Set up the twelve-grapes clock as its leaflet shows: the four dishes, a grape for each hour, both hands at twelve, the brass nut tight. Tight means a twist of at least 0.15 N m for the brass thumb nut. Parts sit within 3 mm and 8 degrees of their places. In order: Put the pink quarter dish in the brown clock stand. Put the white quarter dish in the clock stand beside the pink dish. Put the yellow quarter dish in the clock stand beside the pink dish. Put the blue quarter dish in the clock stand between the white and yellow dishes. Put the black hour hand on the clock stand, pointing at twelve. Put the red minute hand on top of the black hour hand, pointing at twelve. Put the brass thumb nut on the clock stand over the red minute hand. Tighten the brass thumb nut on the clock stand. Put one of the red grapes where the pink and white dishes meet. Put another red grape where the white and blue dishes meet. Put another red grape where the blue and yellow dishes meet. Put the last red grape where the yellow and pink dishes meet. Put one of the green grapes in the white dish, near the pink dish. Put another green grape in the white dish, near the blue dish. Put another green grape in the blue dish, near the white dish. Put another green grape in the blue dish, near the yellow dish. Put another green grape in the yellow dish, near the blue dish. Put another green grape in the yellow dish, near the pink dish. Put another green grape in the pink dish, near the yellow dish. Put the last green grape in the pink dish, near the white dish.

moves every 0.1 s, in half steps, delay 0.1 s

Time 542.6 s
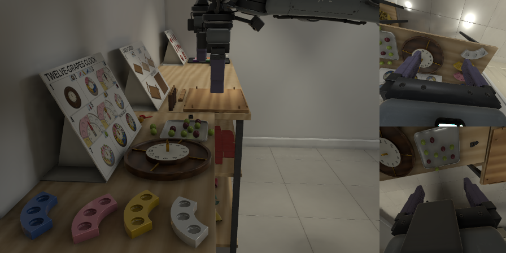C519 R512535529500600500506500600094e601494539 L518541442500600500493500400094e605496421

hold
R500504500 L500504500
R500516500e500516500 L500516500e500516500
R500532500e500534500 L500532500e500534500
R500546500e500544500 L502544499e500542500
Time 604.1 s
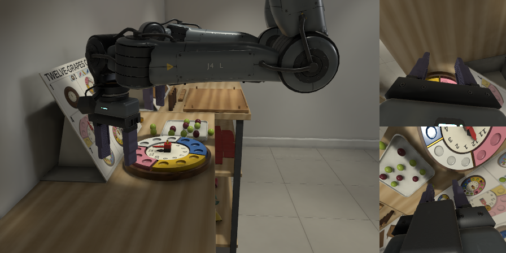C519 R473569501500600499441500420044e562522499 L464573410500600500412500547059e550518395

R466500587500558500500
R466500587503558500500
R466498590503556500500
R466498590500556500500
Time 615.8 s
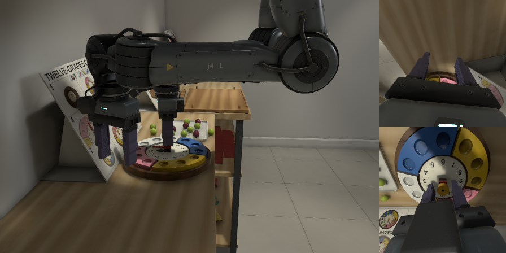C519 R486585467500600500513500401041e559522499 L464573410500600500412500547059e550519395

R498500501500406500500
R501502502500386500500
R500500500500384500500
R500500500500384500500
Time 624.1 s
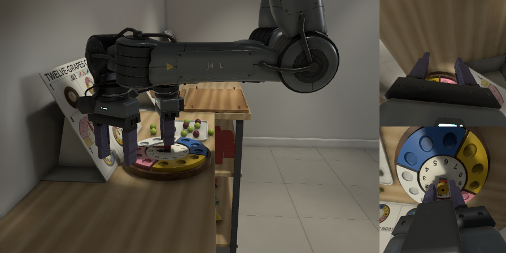C519 R486585467500600500537500407034e559522500 L464573410500600500412500547059e550519395

R500500500498392501500
R500500500498390501500
R500500500500392500500
R500500500500392500500
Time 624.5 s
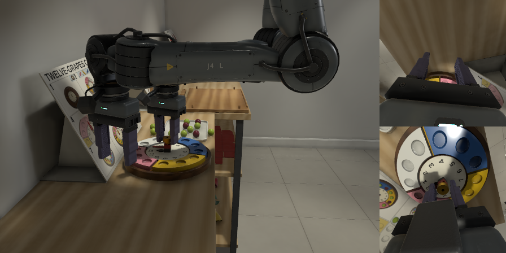C519 R486585467500600500594500465034e563522504 L464573410500600500412500547059e550519395

R498498501499392498500
R500498500499392498500
R500500500498392501500
R500502500498392501500
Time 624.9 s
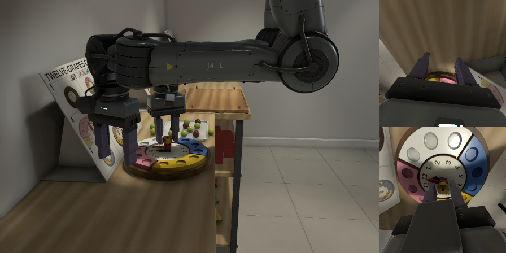C519 R486585467500600500589500546034e566522506 L464573410500600500412500547059e550519395

R500500500500392500500
R500500500500390500500
R500500500500390500500
R500500500499392498500
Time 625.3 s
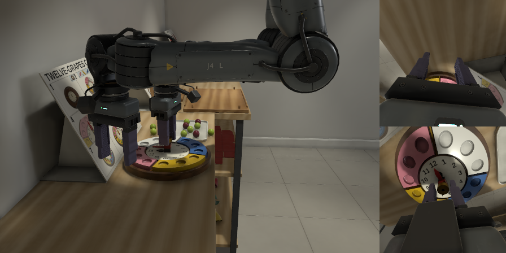C519 R486585467500600500525500597034e567522507 L464573410500600500412500547059e550519395

R500500500499392498500
R500500500500392500500
R500500500500392500500
R498500501500392500500
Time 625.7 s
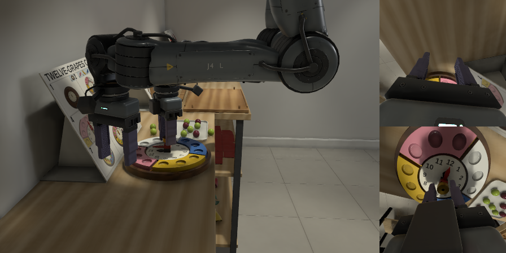C519 R486585467500600500445500584034e566522507 L464573410500600500412500547059e550519395

R499500498500392500500
R500500500500392500500
R500500500499392498500e472498489
R500500500500392500500
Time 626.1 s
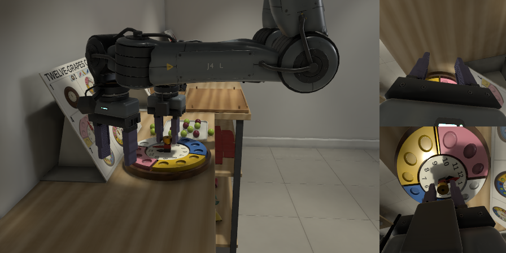C519 R486585467500600500401500515034e563522506 L464573410500600500412500547059e550519395

R499498498500390500500
R501500502502390499500
R500500500500392500500e488498495
R500500500499392498500e500500494
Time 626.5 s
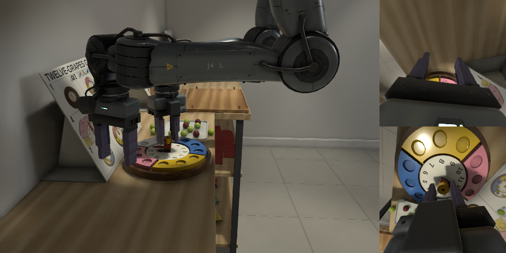C519 R486585467500600500423500436034e556522506 L464573410500600500412500547059e550518395

R503502497500392497500e503500495
R499500498500392500500e502500499
R498500501500398500500e503502500
R501500502500436500500
